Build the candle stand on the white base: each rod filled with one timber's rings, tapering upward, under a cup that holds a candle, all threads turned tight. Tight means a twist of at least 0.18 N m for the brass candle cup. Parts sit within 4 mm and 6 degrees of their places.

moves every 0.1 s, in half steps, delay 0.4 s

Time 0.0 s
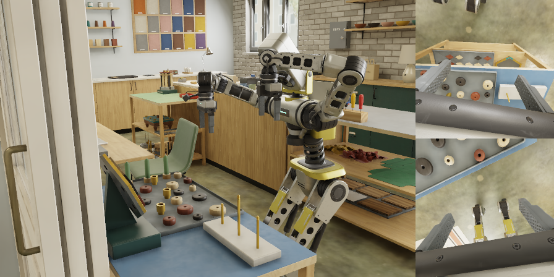C514 R496595676500600500468500595110e510552746 L554573623500600500533500405110e621530598

hold
R500496500 L500496500
R500484500e500484500 L500484500e500484500
R500470500e500468500 L500468500e500468500
R500456500e500458500 L500456500e500458500
R500448500e502454499 L500448500e500454503
R500448500e502454499 L500450500e500454503
R500456500e500458500 L500456500e500458500
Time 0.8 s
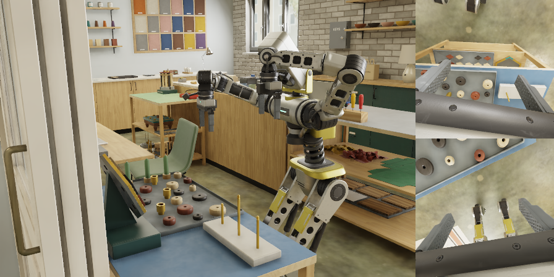C514 R496591676500600500468500595110e510548746 L554569623500600500533500405110e621527598

R500462500e500460500 L500460500e500460500
R500464500e500460500 L500462500e500460500
R500460500e500460500 L500462500e500460500
R500460500e500460500 L500460500e500460500
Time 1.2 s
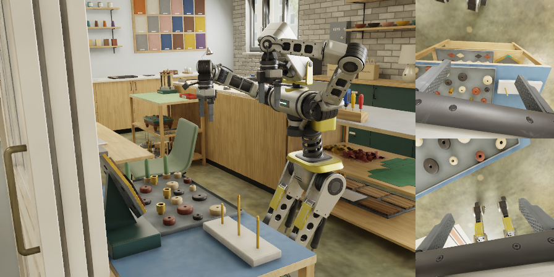C514 R496581677500600500468500595110e510541746 L554560623500600500533500405110e621519598

R500462500e500460500 L500462500e500460500
R502462499e500460500 L500462500e500460500
R500468500e498464501 L500470500e500462497
R500484500e497476502 L500484500e499476496
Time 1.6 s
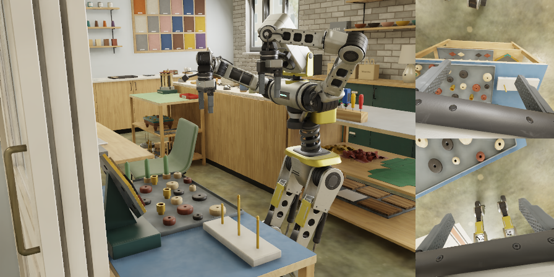C514 R496572677500600500468500595110e510530746 L554550623500600500533500405110e621508598

L500496500
hold
R500498500
hold
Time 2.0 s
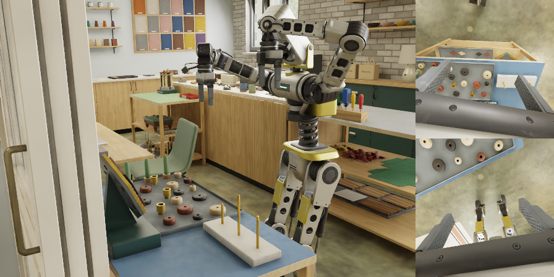C514 R496565676500600500467500595110e510523746 L555544623500600500533500405110e621501598

hold
B504500498
B514500494
B528500488
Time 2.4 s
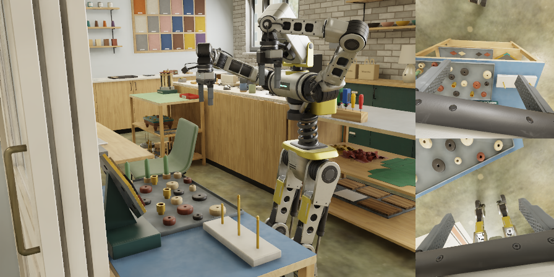C514 R496566676500600500468500595110e510523746 L554544623500600500533500405110e621501598

B541499483
B552499479
B559499476
B561499474
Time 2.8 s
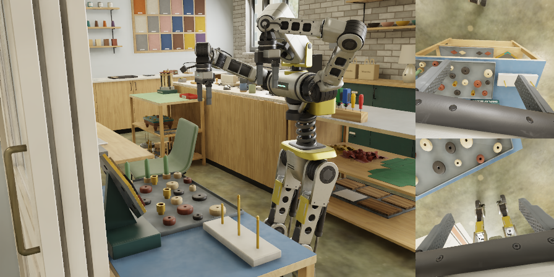C514 R493565677500600500469500595110e508523746 L551543623500600500531500405110e618501597

B560498474
B556498476
B549499480
B538500484
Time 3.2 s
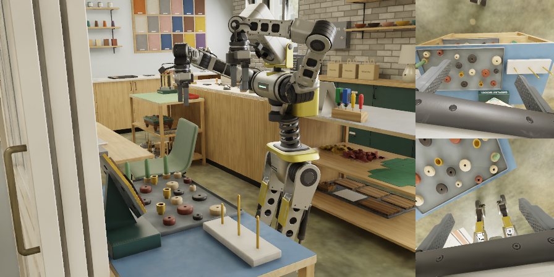C514 R464565678500600500476500597110e485523746 L518544619500600500524500403110e583501589

B526500489
B512500495
B502500492
B498500480
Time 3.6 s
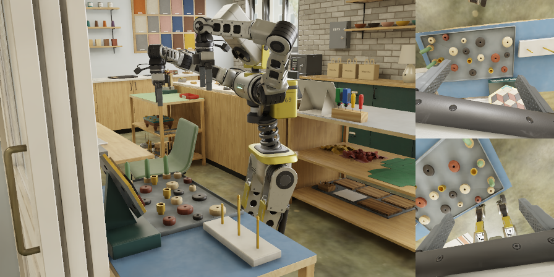C514 R442566681500600500482500598110e467523747 L492544619500600500518500402110e554501584

B499500463
L495500504 B500500448
R497502505 B501500438
B501500433
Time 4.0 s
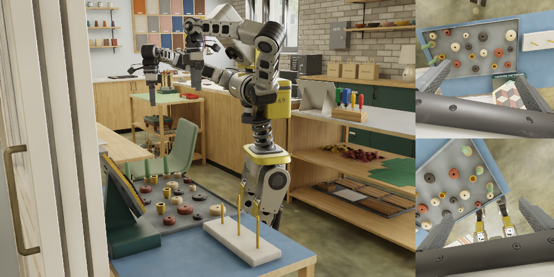C514 R439565684500600500486500599110e466523750 L487544620500600500515500401110e548501584

B500500434
B500500439
B500500449
B500500463
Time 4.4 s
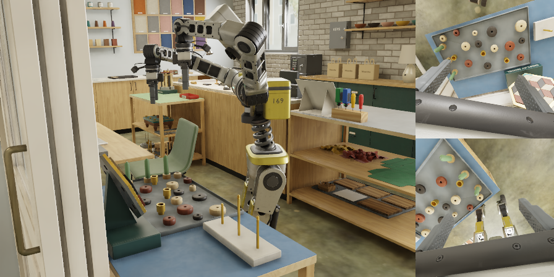C514 R438565702500600500501500600110e473523761 L476544632500600500500500400110e534501586

R500500497 B500500480
L500500497
R499498496 L502500496
hold
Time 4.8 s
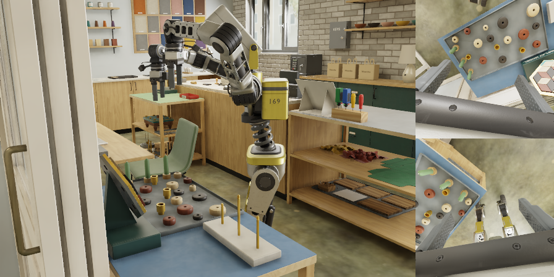C514 R441565722500600500518500598110e487523775 L467544646500600500483500402110e514501591

L500500500
hold
hold
hold
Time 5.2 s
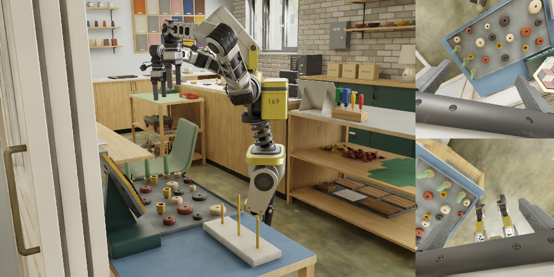C514 R442565724500600500520500598110e489523777 L466544648500600500481500402110e511501593

L508520491499492496465
L516544482498482491500
L525570470500472487500
L530586464500466484500
L533594461501462482500
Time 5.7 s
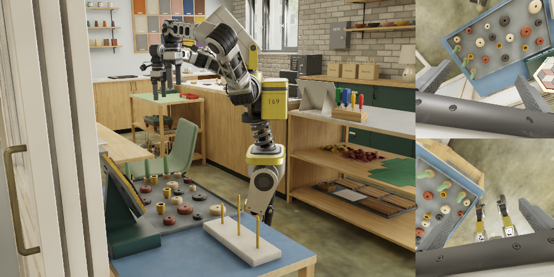C514 R442565724500600500520500598110e489522777 L466544648500600500481500402110e511501593

L534594463501460482500
L534594463502460480500
L533592464504462482500
L528576471503470488500e512600457
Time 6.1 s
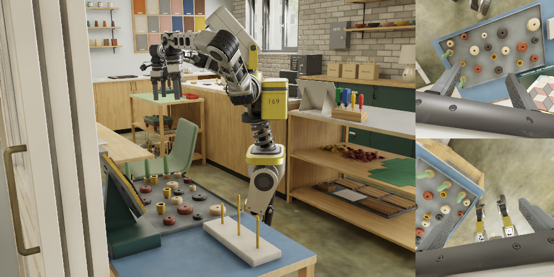C514 R442565724500600500520500598110e489523777 L471558642509600500499501400075e512508586

L521558478503478490500e511592469
L515550483503482490500e516554482
L516556485503482490500e528502493
L520576480504476492500
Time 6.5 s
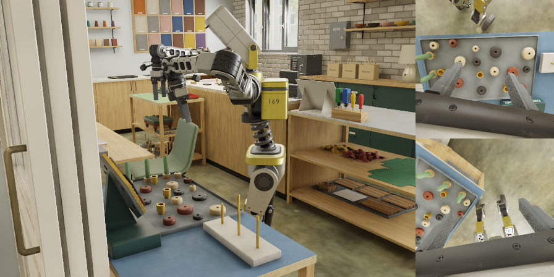C514 R442565724500600500520500598110e489523777 L478578634522597507529500404075e514524576

L523594474505474491500
L523602474507476489500
L518604478505478491500
L515604483504482492500
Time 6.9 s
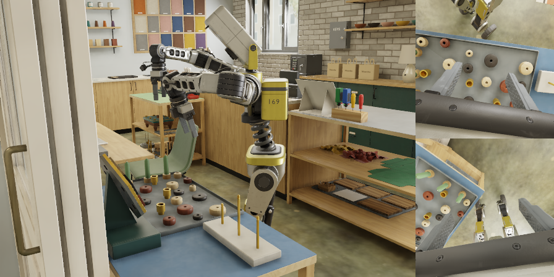C514 R442565724500600500520500598110e489523777 L482591630527595513543500410075e517536572

L513604487503486495500
L508604491503490498500
L505598493502492499500
L503576498
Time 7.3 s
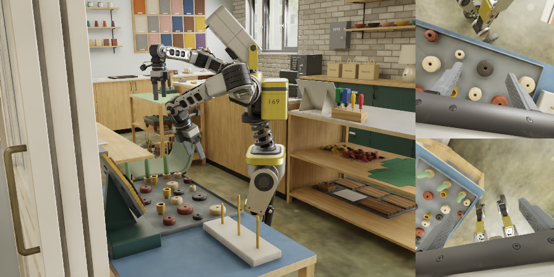C514 R442565724500600500520500598110e489523777 L486612625531592523559500419075e521532572

L502550499
L500524500
hold
hold
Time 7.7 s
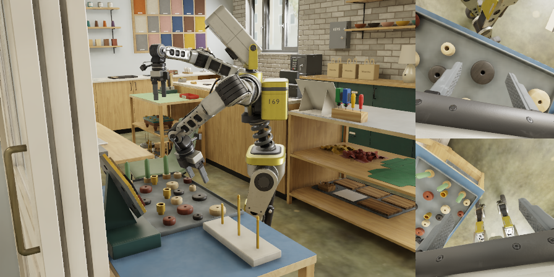C514 R442565724500600500520500598110e489523777 L488636623532591528566500425075e515545571

hold
hold
L500518500
L500538497
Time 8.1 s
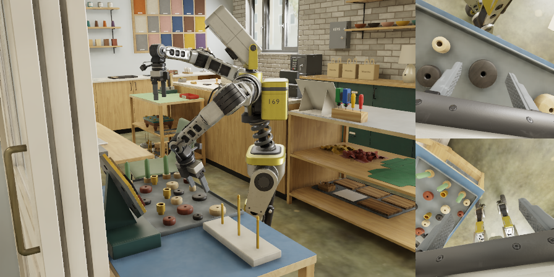C514 R442565724500600500520500598110e489523777 L488641623531591528566500425075e515547571

L502544499
L500534500
L500520500
hold
hold
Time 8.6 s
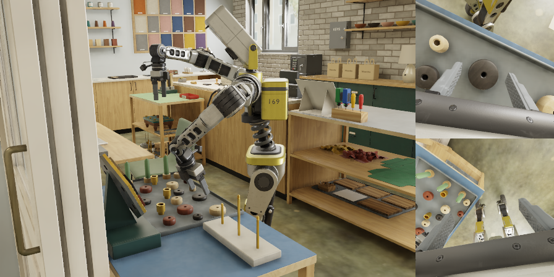C514 R442565724500600500520500598110e489523777 L488645623532591528566500425075e514551571

L500500500500500500476
hold
hold
hold
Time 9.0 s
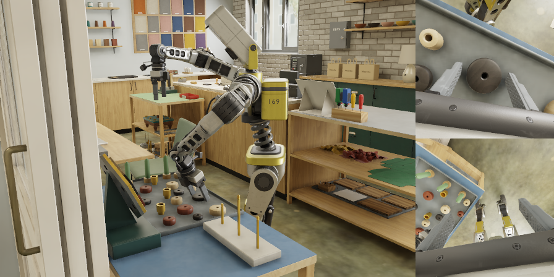C514 R442565724500600500520500598110e489523777 L488650623531591528566500425075e514555571

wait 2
L500478497
L501456489
L504440466
L508436445
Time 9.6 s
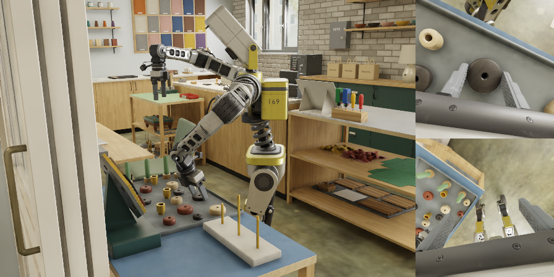C514 R442565724500600500520500598110e489523777 L488650623531591528566500425056e514555571

L512446425
L517462411
L516472404
L515476402
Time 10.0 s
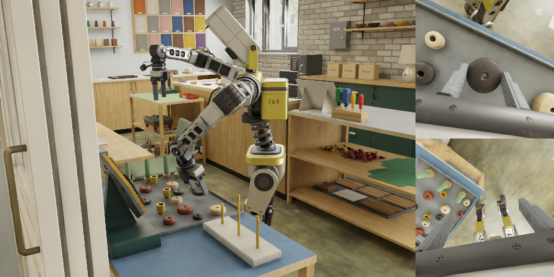C514 R442565724500600500520500598110e489523777 L489640618531591528566500425056e516540571

L518480402
L518480402
L518480402
L516480401
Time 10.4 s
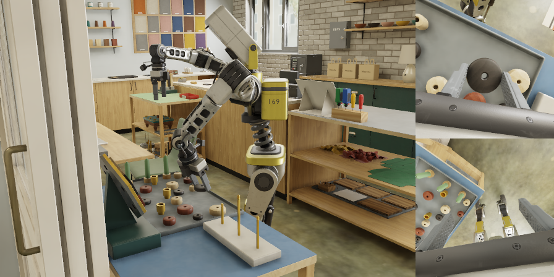C514 R442565724500600500520500598110e489523777 L492632598531591528566500425056e522527574

L518480402
L516480404
L516480404
L515484409
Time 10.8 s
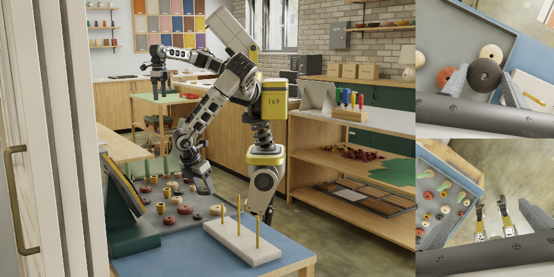C514 R442565724500600500520500598110e489523777 L495628580531591528566501425056e525524574

L513496432
L508506455
L503508478
hold
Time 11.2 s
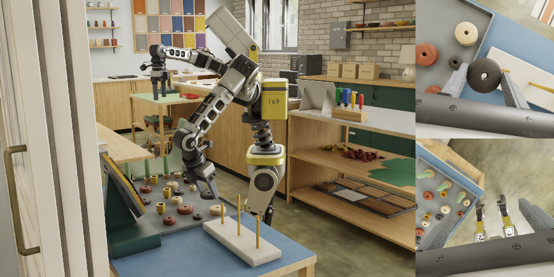C514 R442565724500600500520500598110e489523777 L498623559531591528566501425056e526526573

L500500500
hold
L501500502
L509500508
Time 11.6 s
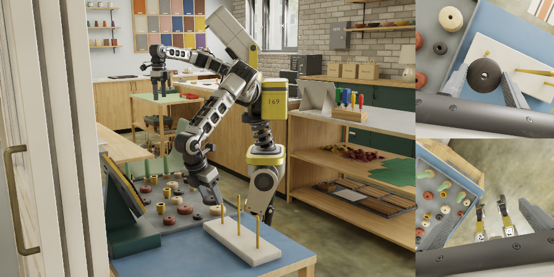C514 R442565724500600500520500598110e489523777 L500624548532591528566500425056e524531572

L521500517
L531500527
L535500531
L528504526
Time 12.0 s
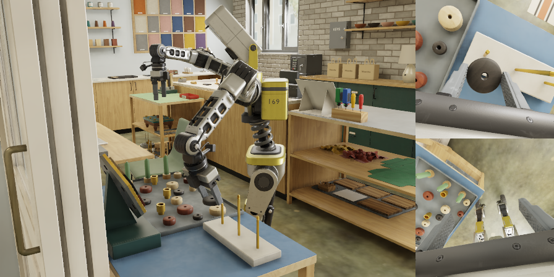C514 R442565724500600500520500598110e489523777 L500624548531591528566500425056e525530572

L518508516
L508508507
hold
hold
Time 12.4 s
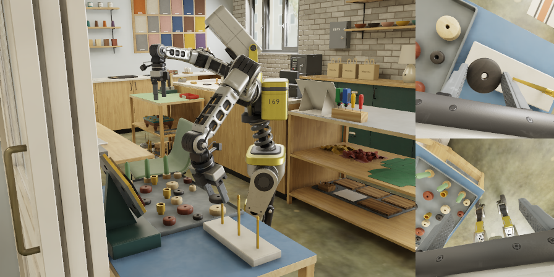C514 R442565724500600500520500598110e489523777 L506624553531591528566500425056e528525574

hold
L500504500
L500510500
L500516500
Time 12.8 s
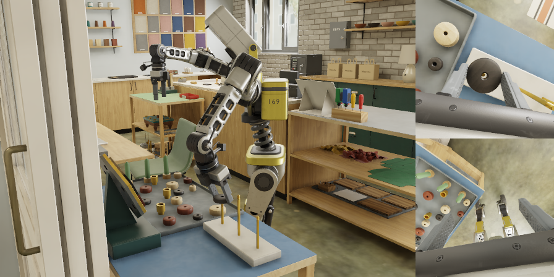C514 R442565724500600500520500598110e489523777 L508625555531591528566500425056e529524574

L500520500
L500532500
L500544500
L499556498
L500560500
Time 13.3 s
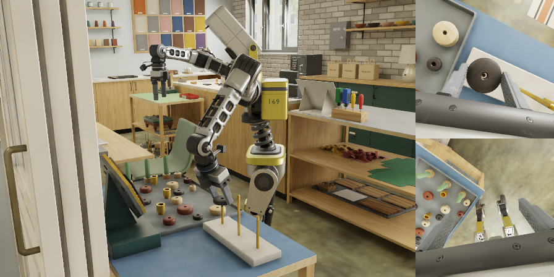C514 R442565724500600500520500598110e489523777 L508627555531591528566500425056e528525573

L500552500
L500538500500500500517
L500520500
hold
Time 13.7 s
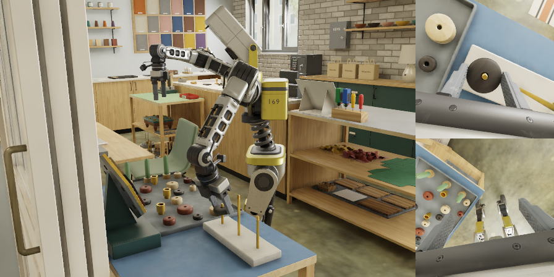C514 R442565724500600500520500598110e489523777 L508636555532591528566500425056e525532572

hold
hold
hold
L484484490
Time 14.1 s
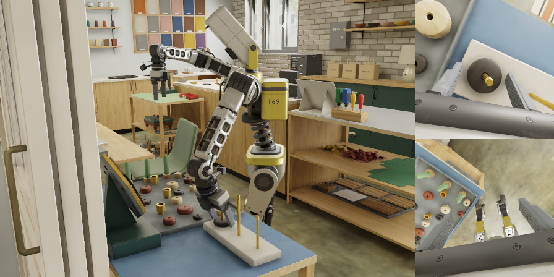C514 R442565724500600500520500598110e489523777 L508645555532591528566500425073e523538570

L466468483
L442456487
L421456503499498498494
L415468531
L418486557500500500500
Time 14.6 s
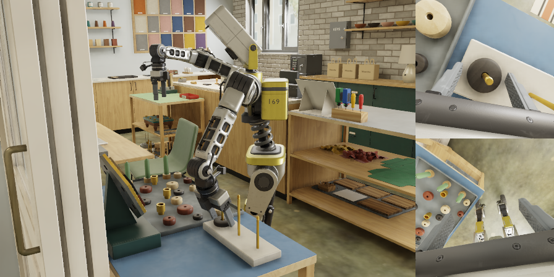C514 R442565724500600500520500598110e489523777 L507644554532591528566500425073e523538570

L421498572
L424504578
L425506579
L425506579
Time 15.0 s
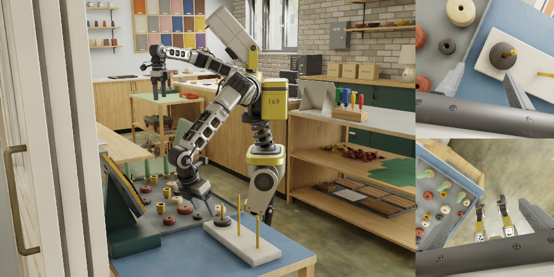C514 R442565724500600500520500598110e489523777 L492635555532591528567499426067e521539570

L425506579
L426506578
L425506576
L425506576
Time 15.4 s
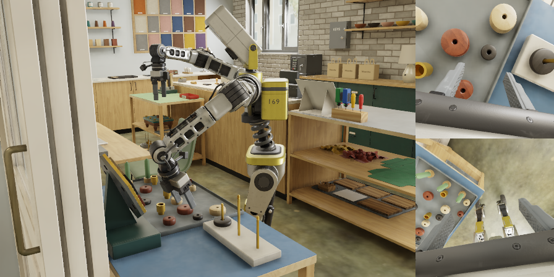C514 R442565724500600500520500598110e489523777 L473635574532591528566499425067e515549570

L426506578
L426506578
L426508578
L431510574
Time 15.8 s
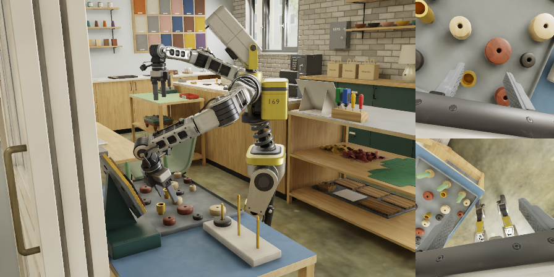C514 R442565724500600500520500598110e489523777 L460636589532591528566500425067e509560573

L448516556
L466520534
L484514515
L497506505
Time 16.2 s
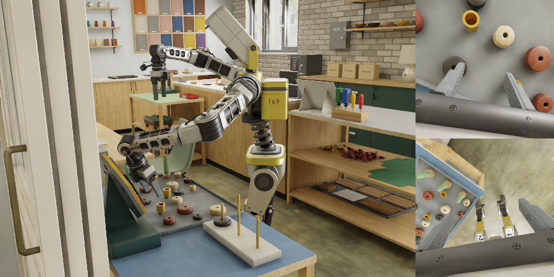C514 R442565724500600500520500598110e489523777 L442638608532591528566500425067e493575584

hold
hold
hold
hold
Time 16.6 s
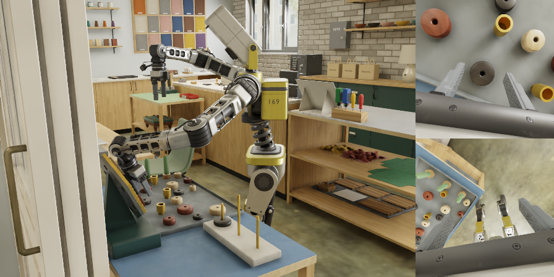C514 R442565724500600500520500598110e489523777 L435641615532591528566500425067e488578589

L499520498
L499540498
L500544500
L500534500
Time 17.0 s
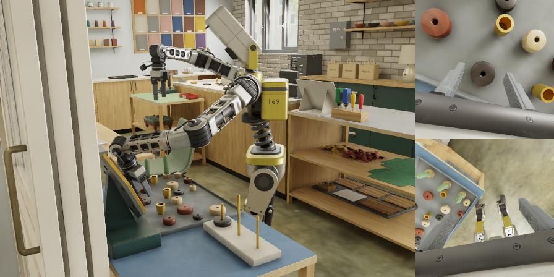C514 R442565724500600500520500598110e489523777 L436641615532591528566500425067e488578589

L500518500
hold
hold
L500500500500500500477
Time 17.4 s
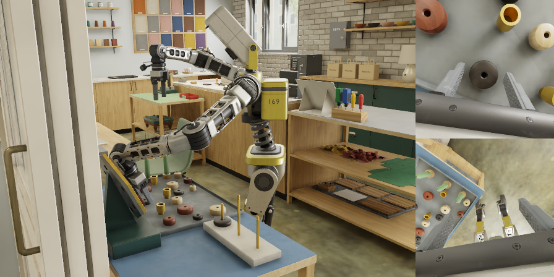C514 R442565724500600500520500598110e489523777 L435648615532591528566500425067e488581590

hold
hold
hold
hold
hold
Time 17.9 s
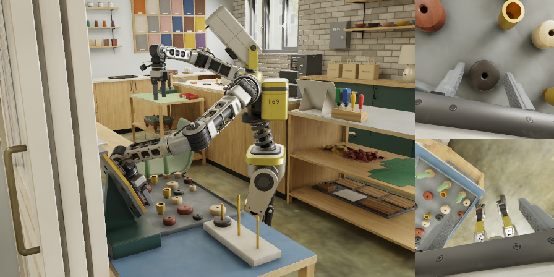C514 R442565724500600500520500598110e489523777 L435650614532591528566500425062e487582591

L505478496
L511454491
L529440475500502500500e529460459
L552438459
L569450446502504499500
L579466438502504499500
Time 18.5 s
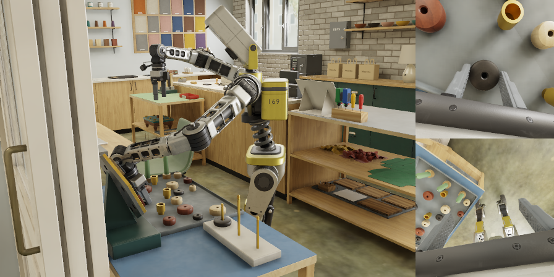C514 R442565724500600500520500598110e489523777 L436648614532591528566500425049e488581590

L582478433500504500500
L582482433500504500500
L582482433502504499500
L582482433502504499500
